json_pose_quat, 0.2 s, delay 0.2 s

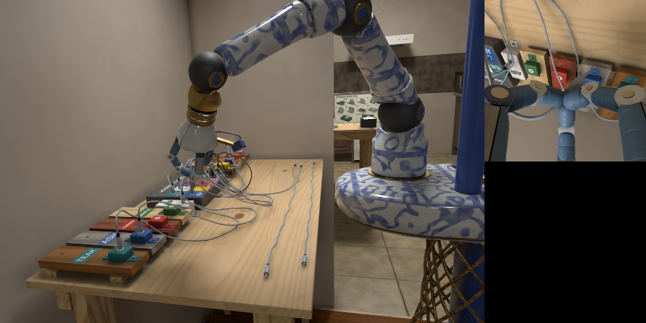R 553 292 192, 35 -29 -89, 47 88 -10, 2, tips 0 -10 132, 6 3 129, -8 6 133. Base. Camera 248 988 395, 25 -94 -23, -97 -24 -6
{"arm": {"position": [0.553, 0.292, 0.192], "rotation": [0.207, 0.227, 0.946, -0.102], "gripper": 0.002, "thumb": [0.000, -0.010, 0.132], "index": [0.006, 0.003, 0.129], "middle": [-0.008, 0.006, 0.133]}, "base": [0.000, 0.000, 0.000]}

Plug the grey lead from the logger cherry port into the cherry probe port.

{"arm": {"position": [0.640, 0.263, 0.191], "rotation": [0.312, 0.133, 0.918, -0.208], "gripper": 0.000, "thumb": [0.000, -0.005, 0.129], "index": [0.004, 0.002, 0.128], "middle": [-0.001, 0.001, 0.128]}}
